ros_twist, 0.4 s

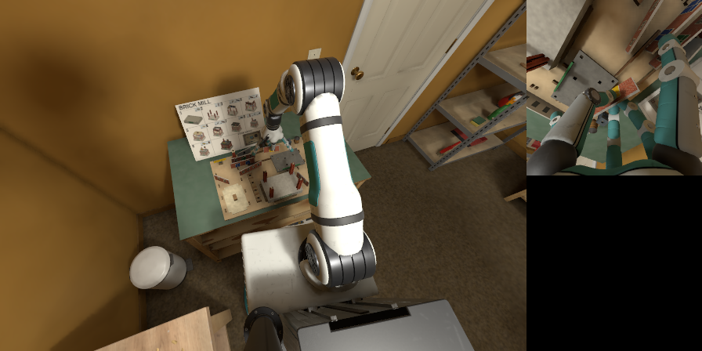R 639 33 117, 1 0 -100, 100 -4 1, 3, tips 0 -8 146, 93 -30 144, 6 8 147, -6 8 148, -97 -31 142. Base. Camera 11 177 920, 50 -8 -86, -16 -99 0

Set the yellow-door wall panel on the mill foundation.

twist: {linear: {x: -0.154, y: 0.040, z: 0.102}, angular: {x: 0.00, y: 0.01, z: -1.09}}
gripper: {position: 0.000}
thumb: {thumb_x: 0.000, thumb_y: 0.000, thumb_z: 0.000}
index: {index_x: -0.008, index_y: 0.003, index_z: 0.003}
middle: {middle_x: 0.000, middle_y: 0.000, middle_z: 0.000}
ring: {ring_x: 0.002, ring_y: -0.003, ring_z: -0.003}
little: {little_x: 0.000, little_y: 0.000, little_z: 0.000}
cmd_vel: {linear: {x: 0.000, y: 0.000}, angular: {z: 0.000}}
